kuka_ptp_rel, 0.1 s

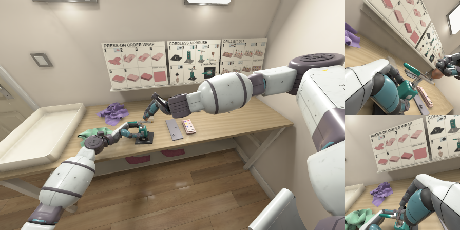R joints 125 64 -114 130 24 -51 141, 701 -160 207, 36 62 -70, 87 -50 0, 2, tips 24 43 153, 24 74 155, 9 55 79. L joints 62 23 -45 83 108 -45 10, 725 -118 69, -44 -86 -26, -89 45 0, 33, tips 21 -31 153, 30 -84 155, 5 -84 155. Torso joints 444. Camera 207 -42 610, 67 -38 -64, -50 -87 0

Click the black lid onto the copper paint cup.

R: PTP_REL {A1 0.33, A2 0.00, A3 0.20, A4 0.08, A5 0.64, A6 -0.15, A7 -0.34}
R: GRIP(2.7)
R: SET_index({index_x 0.0, index_y 1.3, index_z -0.2})
L: GRIP(33.5)
L: SET_index({index_x 0.0, index_y -1.3, index_z 0.4})
L: SET_middle({middle_x -0.1, middle_y -0.9, middle_z 0.4})
